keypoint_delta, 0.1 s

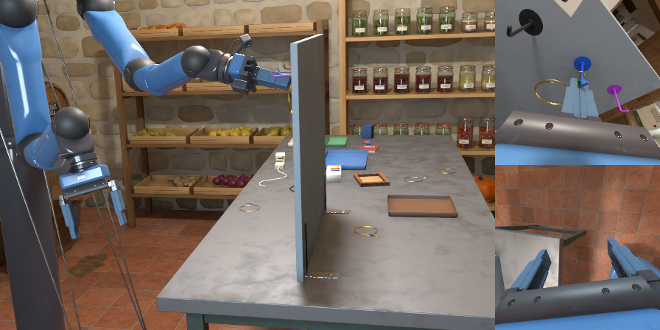R -332 411 1209, 23 94 -26, -97 23 -5, 94. L 78 146 1381, 91 22 -34, -19 -51 -84, 4. Base. Camera 1394, -1 24 97, 100 5 0

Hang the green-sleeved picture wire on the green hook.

R500500500 L500500500501503504499498496 B500500500
